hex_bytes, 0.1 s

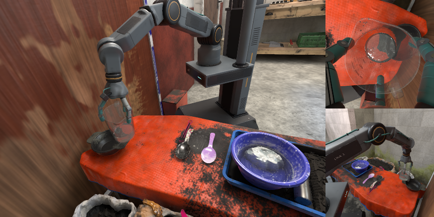R -228 352 521, -11 98 -16, -79 1 62, 112, tips 0 -60 148, 56 35 147, -56 35 148. Camera 1024, -7 54 84, 99 12 0

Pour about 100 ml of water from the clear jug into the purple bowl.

8859028138278378D850C800800800800800800800800800
